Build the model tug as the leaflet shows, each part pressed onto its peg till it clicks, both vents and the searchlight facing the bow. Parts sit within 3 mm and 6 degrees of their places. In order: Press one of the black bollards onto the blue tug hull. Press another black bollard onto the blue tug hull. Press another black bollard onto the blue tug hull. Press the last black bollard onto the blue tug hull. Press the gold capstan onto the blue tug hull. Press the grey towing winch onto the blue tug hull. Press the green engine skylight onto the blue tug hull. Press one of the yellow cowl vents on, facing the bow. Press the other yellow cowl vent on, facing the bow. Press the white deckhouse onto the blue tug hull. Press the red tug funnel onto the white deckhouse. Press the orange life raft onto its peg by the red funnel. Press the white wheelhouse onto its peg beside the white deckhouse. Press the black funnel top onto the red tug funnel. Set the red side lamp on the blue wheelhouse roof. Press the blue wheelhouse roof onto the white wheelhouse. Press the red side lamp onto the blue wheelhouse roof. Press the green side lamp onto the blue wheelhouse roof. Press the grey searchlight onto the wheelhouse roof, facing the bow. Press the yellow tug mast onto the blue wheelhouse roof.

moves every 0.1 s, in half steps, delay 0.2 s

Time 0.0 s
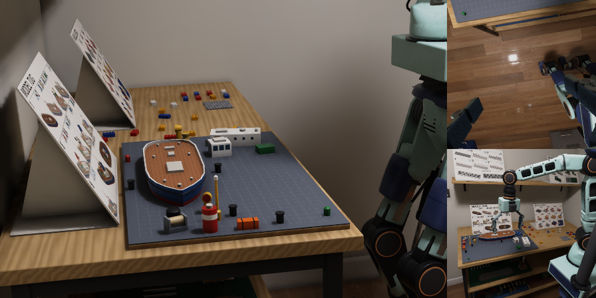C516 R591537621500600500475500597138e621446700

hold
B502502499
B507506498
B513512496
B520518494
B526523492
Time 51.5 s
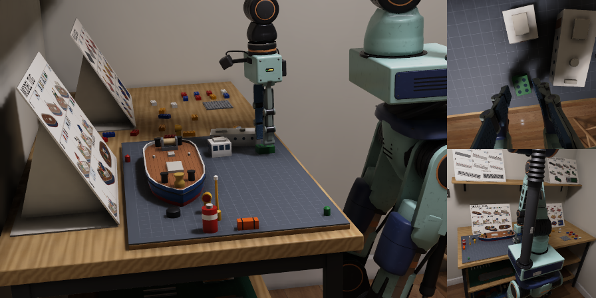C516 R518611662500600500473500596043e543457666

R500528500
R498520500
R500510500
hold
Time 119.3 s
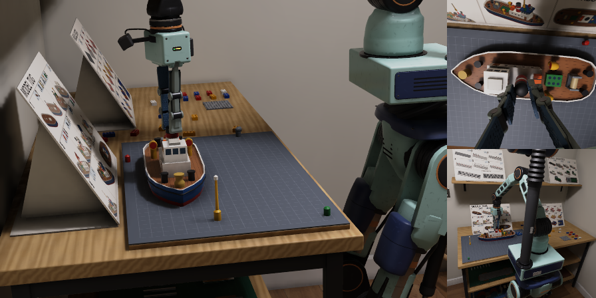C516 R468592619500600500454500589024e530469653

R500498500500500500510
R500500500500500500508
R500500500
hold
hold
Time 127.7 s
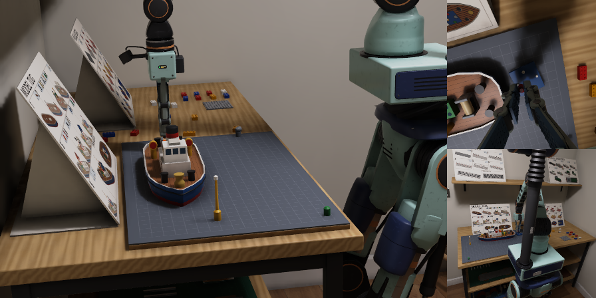C516 R460608675499600504486496599011e522476674

R496512511
hold
hold
hold
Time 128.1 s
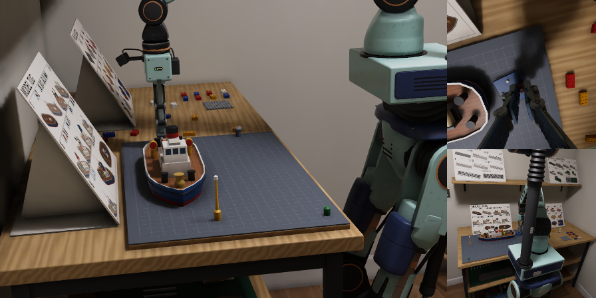C516 R457611682500600504486496599011e520479678

R500504502
R500508502
R500512502
R500512500
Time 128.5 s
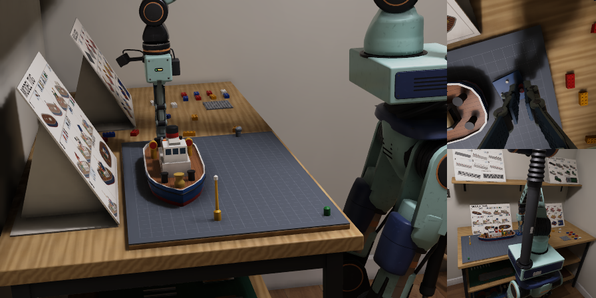C516 R457612683499600504486496599011e520479677

hold
hold
hold
R500504500
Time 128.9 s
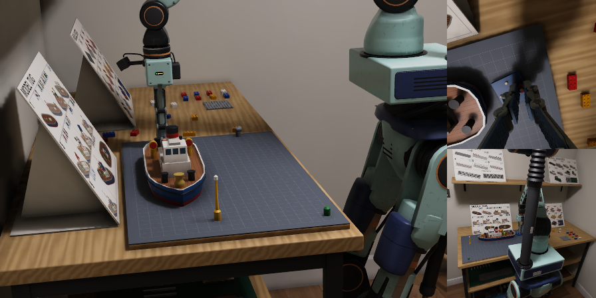C516 R458614683499600504486496599011e519481678

R500506500
R500506500
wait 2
R500504500
R500500500500500500510
R500500500500500500508
hold
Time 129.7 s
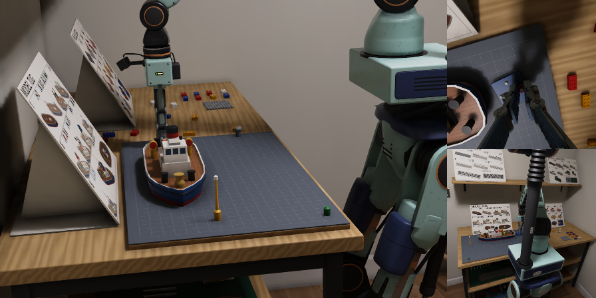C516 R457614683499600504486496599011e519481678

hold
hold
hold
R500500500500500500481
hold
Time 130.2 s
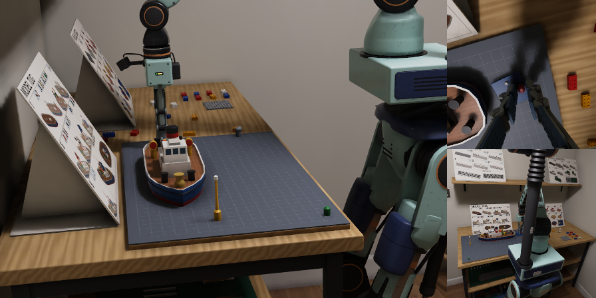C516 R457614683499600504486496599019e519481678

hold
hold
R499500504
R496500511
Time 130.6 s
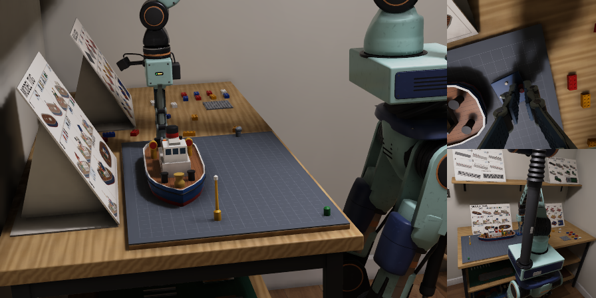C516 R457614683499600504486496599011e519481678

R494500518
R494500520
R497500515
hold
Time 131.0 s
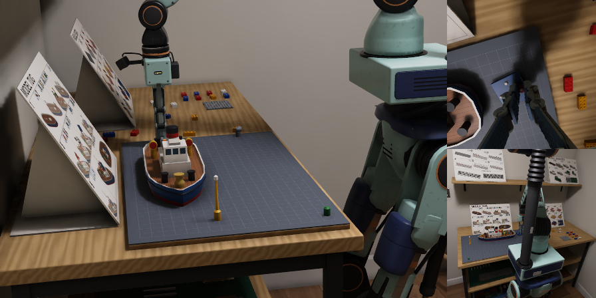C516 R457614685499600504487496599011e519481679

R498500500500500500510
R500500500500500500508
hold
R500500500
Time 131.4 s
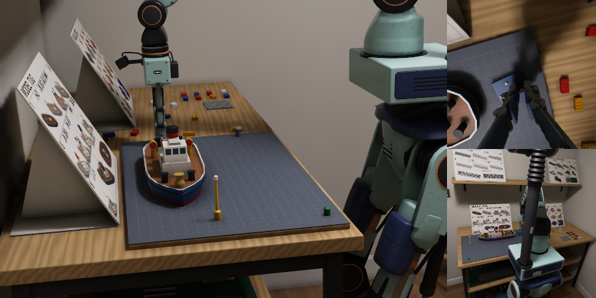C516 R456614687499600504487496599012e519481680

hold
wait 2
R500484498500498500500
R501470496500494500540
R505470485498486498540
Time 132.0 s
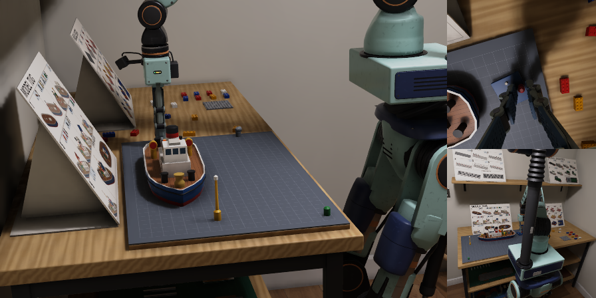C516 R456614687499600504487496599019e519481680

R509482476494478499540
R507496478494480499540
R505502487496486499530
hold
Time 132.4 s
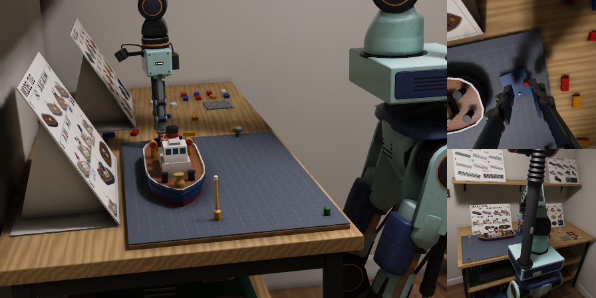C516 R457608684499600502477498597038e522478681

R500502498
hold
hold
R500526500
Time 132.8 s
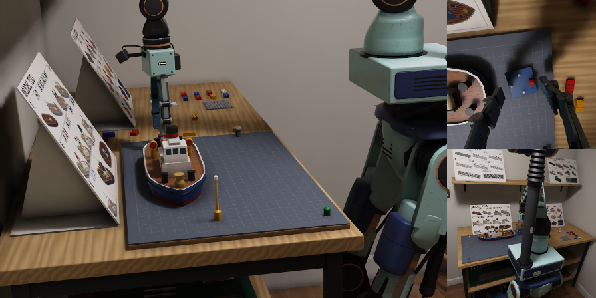C516 R458609682500600500471500596068e522478681

R500548500
R500544500
R500524500
R502510500
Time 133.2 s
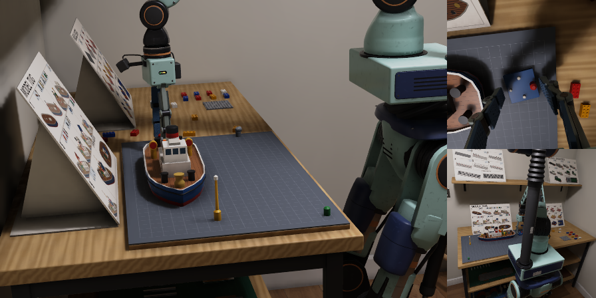C516 R458614682500600500471500596068e519481682

hold
R500500500
R500500500500500500460
R500500500500500500460
R500500500500500500460
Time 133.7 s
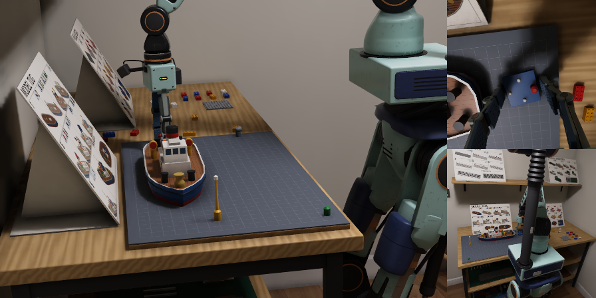C516 R458617682500600500471500596068e518483682

R500500500500500500460
R500500500500500500490
R500500500500500500490
R500500500500500500490
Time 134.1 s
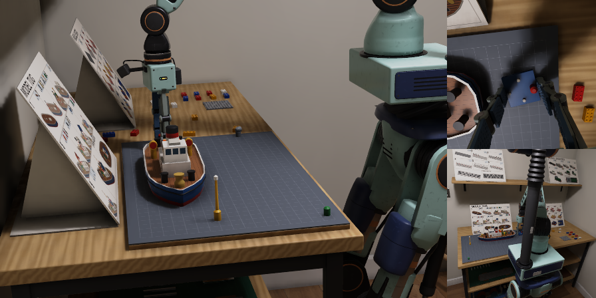C516 R458617682500600500471500596055e518483682

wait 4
R500474498e509488504
R500448492500506498500e522470497
R505430466500522500500e527458476
R511428438502540500500
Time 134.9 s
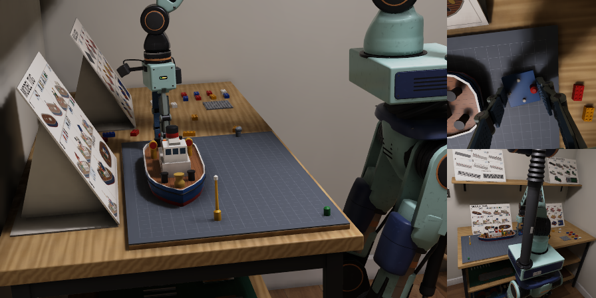C516 R458616681500600500471500596055e519482682

R514436415502554500500
R516450404500562498500
R517458400500566498500
R517460398500568500500
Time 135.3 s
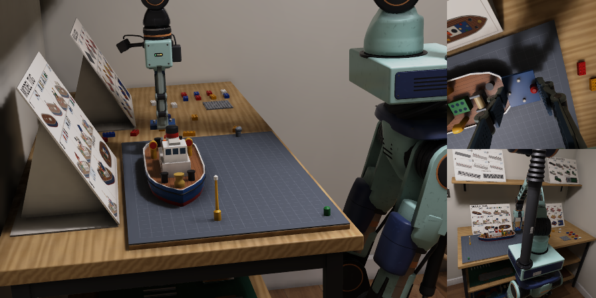C516 R460601670499600501497499600055e526472673

R517460398500568500500
R519460400500566500500
R517458398500566500500
R517460398500566500500
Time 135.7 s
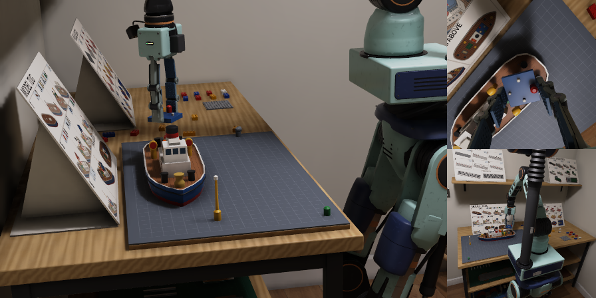C516 R463592648500600501546499589055e531467658

R517460398498568500500
R517464400498568500500
R517476400500566500500
R516498406500562500500
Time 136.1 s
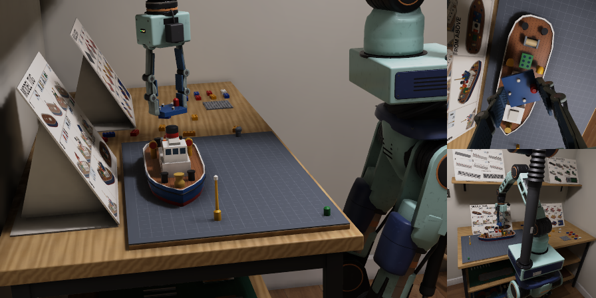C516 R467583626500600501583500555055e538464645

R511532436500542500500
R504556472498520500500
R501556494
R500540500
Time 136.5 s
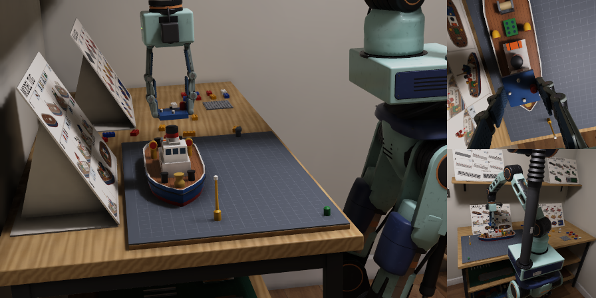C516 R470582607500600501599500516055e541467633

R500520500
hold
hold
hold
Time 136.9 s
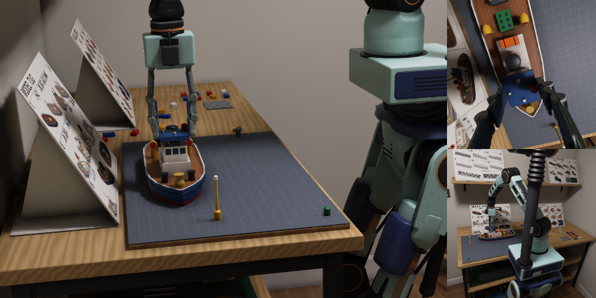C516 R470591606500600500599500513055e538471631

R500504502
R500508502
R500510500
R500510500
R500508500
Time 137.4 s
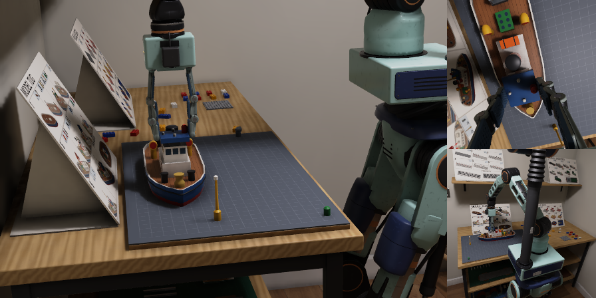C516 R470592606500600500599500513055e537471631

hold
hold
hold
R501510504
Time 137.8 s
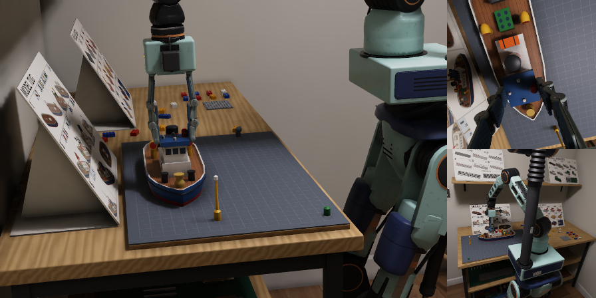C516 R470594606500600500599500513055e537472631

R501520506
R502522508
hold
hold
R501508504
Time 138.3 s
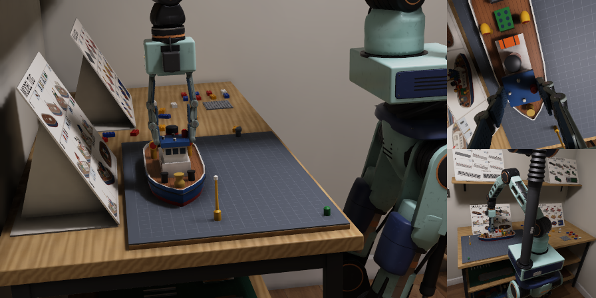C516 R470594606500600500599501513055e537472631

R500498500
R500496500502500500500
hold
hold
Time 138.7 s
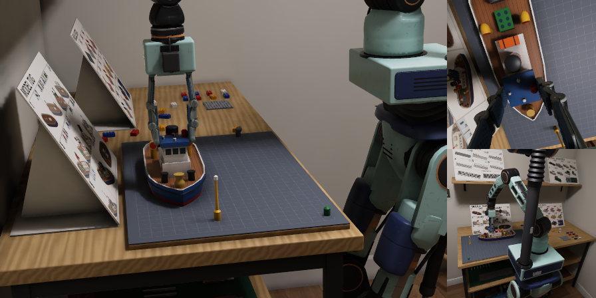C516 R470594606500600500599500513055e537472631

R500498500500500500510
R500500500500500500508
hold
hold
hold
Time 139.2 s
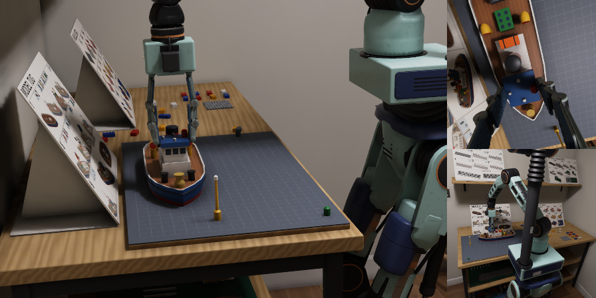C516 R470594606500600500599500513058e537472631

hold
hold
R502478500
R504458501500496500461
R513452503500486500500
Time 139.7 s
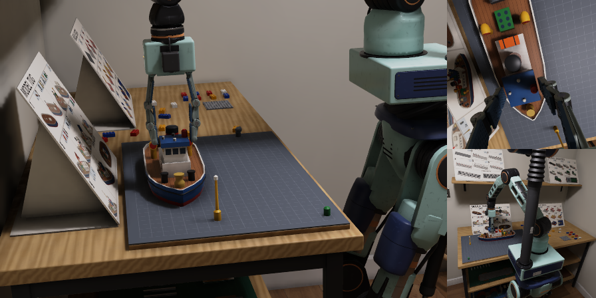C516 R470594606500600500599500513063e537472631

R523462503500478500500
R523482503500478500500
R517500502500484500500
R509506502502490498500
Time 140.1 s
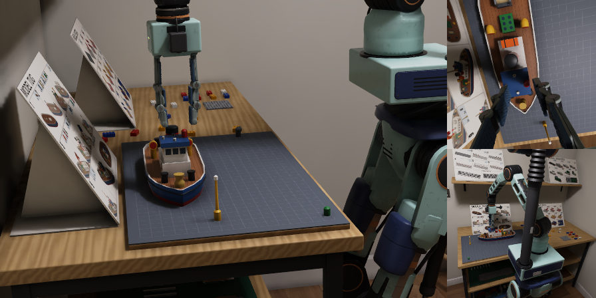C516 R473585607499600500597501524038e541467634

hold
R502500500500500500500
hold
R500500500
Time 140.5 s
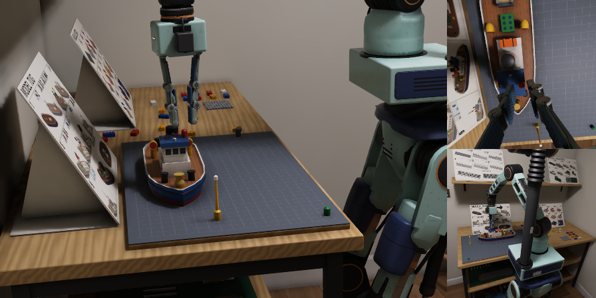C516 R475585607500600501595500531024e542466634

R498502498
R498512498
R500522500
R500524500
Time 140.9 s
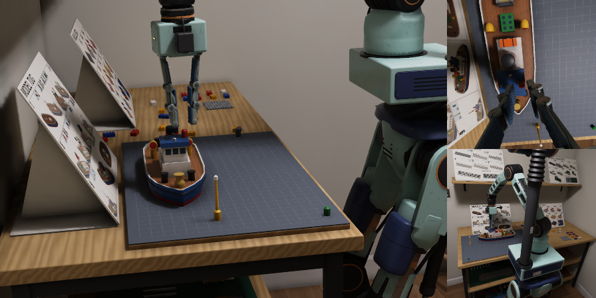C516 R475586607500600500595500530024e542466634

R500520500
R500510500
R500504500
hold
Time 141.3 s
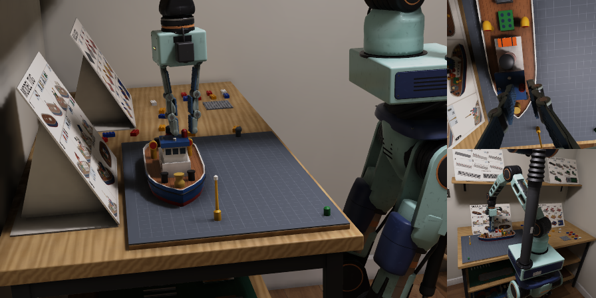C516 R475590607500600500595500530024e541467633

R500500500500500500476
hold
hold
hold
hold
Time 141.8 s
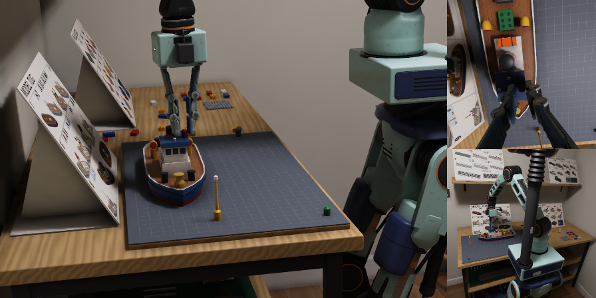C516 R475591607500600500595500530012e540468633

hold
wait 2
R498510502
R498518502
R497520503
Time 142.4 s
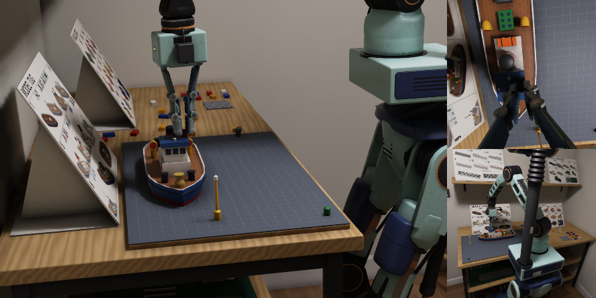C516 R475591607500600500595500530011e540468633

hold
hold
R498508500
R500498500
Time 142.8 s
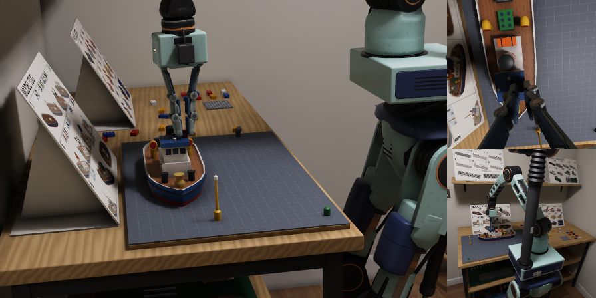C516 R475591607500600500595500530011e540468633

R500496500
hold
hold
hold
hold
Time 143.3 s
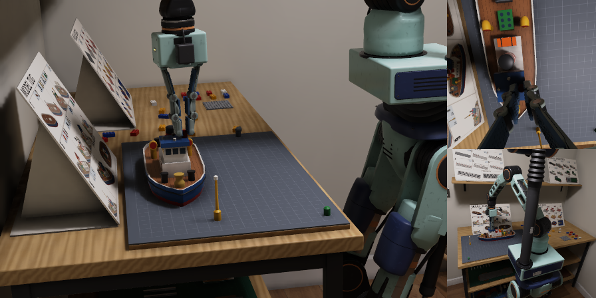C516 R475591607500600500595500530011e540468633

R500494500
hold
hold
R500494500500500500510
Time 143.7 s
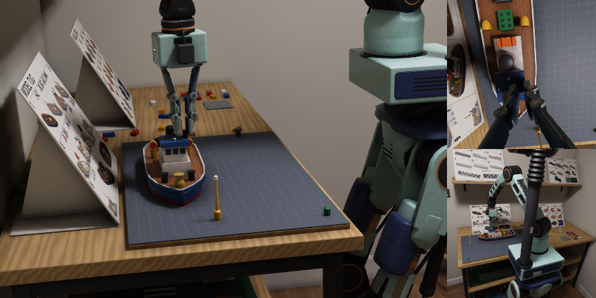C516 R475591607500600500595500530011e540468633

R500496500500500500508
hold
hold
hold
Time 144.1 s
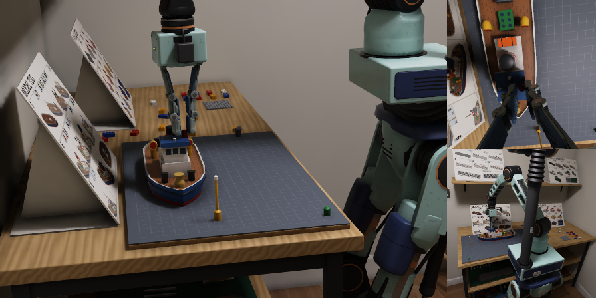C516 R475590607500600500595500530019e540467633

hold
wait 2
R500502500
R500504500
R500504500
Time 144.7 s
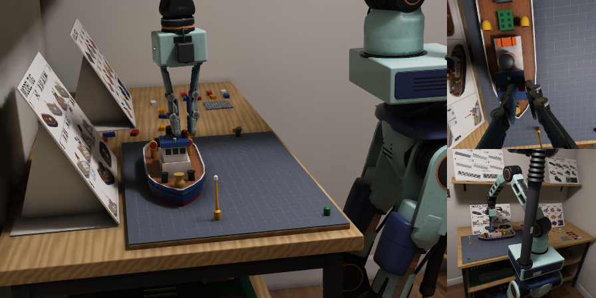C516 R475590607500600500595500530019e540468633

hold
hold
R507478496500494500500
R518458488500486500505
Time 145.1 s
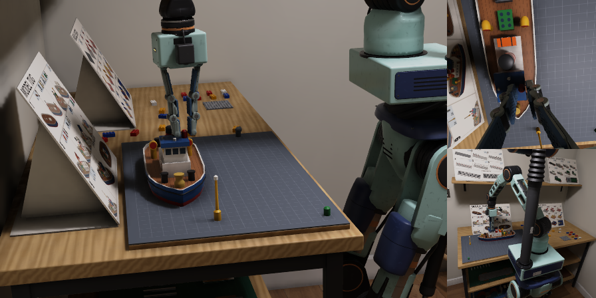C516 R475591607500600500595500530019e540468633

R546468467500468500500
R574496447500450500500
R585518438500442500500e525486494
R585528438500442500500e516494490
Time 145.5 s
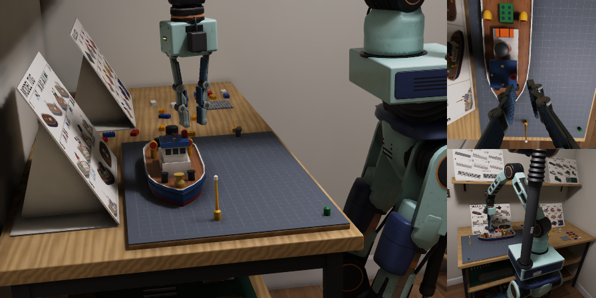C516 R480585603500600500591500542024e545464634

R583534441500442500500
R583534441500442500500
R585534440500442498500
R585534440500440498500
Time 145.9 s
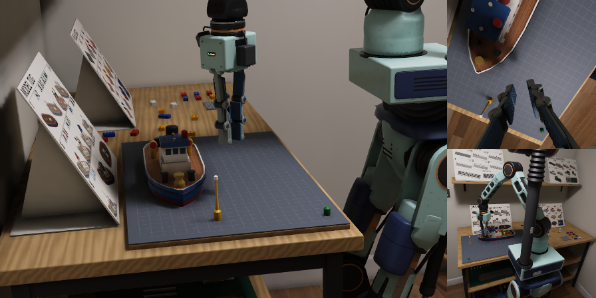C516 R501592588499600500560500580024e550462632

R585536438500440500500
R583536439500442500500
R583536441500442498500
R580534444500444498500
